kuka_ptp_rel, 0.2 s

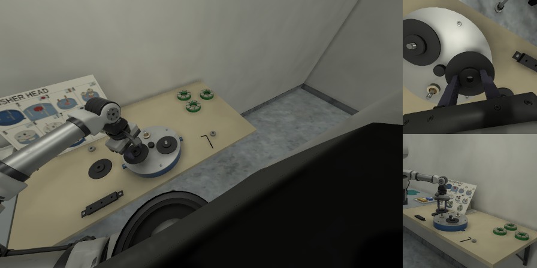R joints -75 101 88 127 80 85 86, 616 74 121, 0 0 -100, -68 73 0, 42. Torso joints 618. Base. Camera 236 -35 603, 54 -29 -79, -47 -88 0

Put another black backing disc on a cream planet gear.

PTP_REL {A1 0.08, A2 -0.21, A3 0.44, A4 0.07, A5 0.43, A6 -0.23, A7 -0.10}
GRIP(32.0)
